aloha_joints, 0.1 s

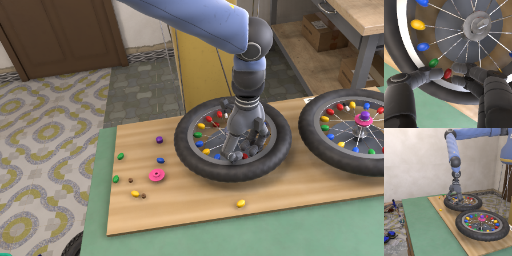R joints 84 23 -117 93 -64 -9 42, 737 -106 82, 2 -7 -100, -47 88 -7, 15, tips 0 -20 158, 15 16 159, -15 19 160. Torso joints 877. Camera 1359 -313 789, -74 9 -67, 22 97 -11
[1.469, 0.408, -2.042, 1.620, -1.121, -0.162, 0.727, 0.10, 0.000, -0.020, 0.158, 0.015, 0.016, 0.159, -0.015, 0.019, 0.160, 0.877]

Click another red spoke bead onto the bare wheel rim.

[1.463, 0.429, -2.012, 1.613, -1.130, -0.118, 0.779, 0.12, 0.000, -0.022, 0.159, 0.015, 0.020, 0.161, -0.015, 0.018, 0.160, 0.877]
